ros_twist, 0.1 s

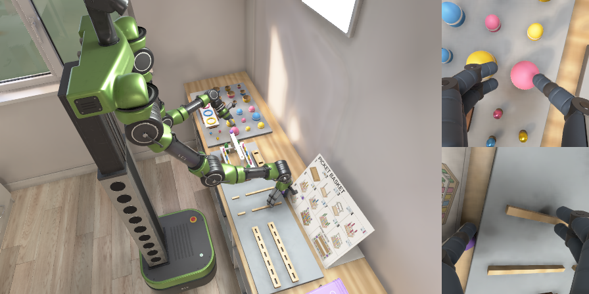R 600 -211 794, -27 -12 -96, -87 -40 29, 100, tips 0 -60 145, 12 58 147, -12 58 147. L 530 367 867, 45 18 -87, 16 -98 -12, 43, tips 0 31 145, 12 -30 146, -12 -29 146. Base. Camera 178 -983 2070, 13 69 -71, 96 -26 -7

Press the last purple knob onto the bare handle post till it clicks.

right_twist: {linear: {x: -0.009, y: 0.025, z: 0.000}, angular: {x: 0.00, y: 0.00, z: 0.00}}
right_gripper: {position: 0.100}
right_thumb: {thumb_x: 0.000, thumb_y: 0.000, thumb_z: 0.000}
right_index: {index_x: 0.000, index_y: 0.000, index_z: 0.000}
right_middle: {middle_x: 0.000, middle_y: 0.000, middle_z: 0.000}
left_twist: {linear: {x: 0.000, y: 0.000, z: 0.000}, angular: {x: 0.00, y: 0.00, z: 0.00}}
left_gripper: {position: 0.044}
left_thumb: {thumb_x: 0.000, thumb_y: 0.000, thumb_z: 0.000}
left_index: {index_x: 0.000, index_y: 0.000, index_z: 0.000}
left_middle: {middle_x: 0.000, middle_y: 0.000, middle_z: 0.000}
cmd_vel: {linear: {x: 0.000, y: 0.000}, angular: {z: 0.00}}
